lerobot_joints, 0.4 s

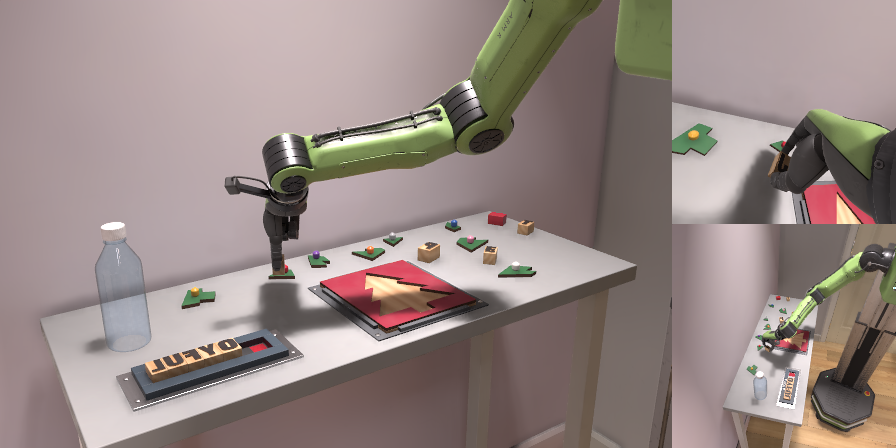R joints 0 39 83 -87 102, 378 -539 69, 6 -5 -100, -21 -98 3, 18, tips 15 23 124, 15 68 125, 7 45 63, -11 43 56. Torso joints 887. Base. Camera 567 494 491, -26 -91 -33, -96 28 -3
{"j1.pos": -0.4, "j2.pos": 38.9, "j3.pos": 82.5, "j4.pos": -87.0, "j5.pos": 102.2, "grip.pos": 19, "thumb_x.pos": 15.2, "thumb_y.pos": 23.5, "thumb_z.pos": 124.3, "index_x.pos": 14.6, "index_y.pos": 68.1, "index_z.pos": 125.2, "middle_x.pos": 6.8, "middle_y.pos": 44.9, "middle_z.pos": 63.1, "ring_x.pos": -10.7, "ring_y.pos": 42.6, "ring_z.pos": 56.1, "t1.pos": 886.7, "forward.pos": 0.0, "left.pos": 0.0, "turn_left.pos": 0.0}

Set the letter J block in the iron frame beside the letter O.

{"j1.pos": -0.6, "j2.pos": 39.0, "j3.pos": 82.9, "j4.pos": -87.1, "j5.pos": 102.4, "grip.pos": 3, "thumb_x.pos": 16.1, "thumb_y.pos": 35.3, "thumb_z.pos": 122.1, "index_x.pos": 16.3, "index_y.pos": 56.3, "index_z.pos": 122.4, "middle_x.pos": 6.8, "middle_y.pos": 45.0, "middle_z.pos": 63.0, "ring_x.pos": -10.3, "ring_y.pos": 42.4, "ring_z.pos": 56.2, "t1.pos": 886.7, "forward.pos": -19.0, "left.pos": -0.7, "turn_left.pos": 4.4}
